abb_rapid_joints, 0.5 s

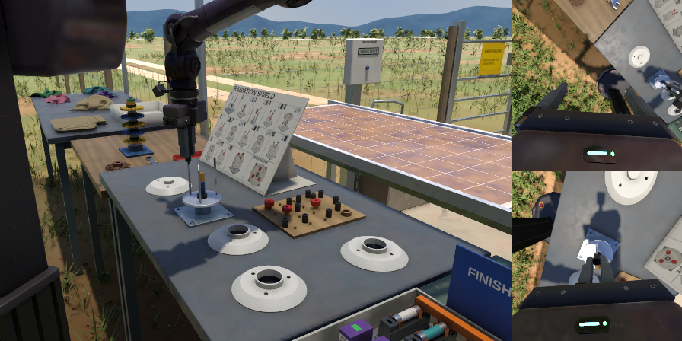R joints 88 32 -111 116 -71 -11 93, 360 -99 161, 0 0 -100, 98 -18 0, 13. L joints -25 136 32 104 -76 39 132, 461 317 443, 0 0 -100, 0 -100 0, 110. Torso joints 909. Base. Camera -511 -593 440, 89 32 -32, 34 -94 0
T_ROB_R: MoveAbsJ [87.9,31.7,-111.2,115.7,-70.5,-11.1,92.5], vmax, fine, tool0;
T_ROB_R: g_MoveTo 12.9;
T_ROB_L: MoveAbsJ [-25.3,136.0,32.1,104.4,-75.9,38.5,132.5], vmax, fine, tool0;
T_ROB_L: g_MoveTo 110.0;
Set_torso [909.0];
Set_base [0.0,0.0,0.0];

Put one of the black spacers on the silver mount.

T_ROB_R: MoveAbsJ [80.1,28.9,-116.4,107.1,-62.1,-17.3,86.1], vmax, fine, tool0;
T_ROB_R: g_MoveTo 0.0;
T_ROB_L: MoveAbsJ [-25.3,135.9,32.1,104.5,-75.8,38.4,132.5], vmax, fine, tool0;
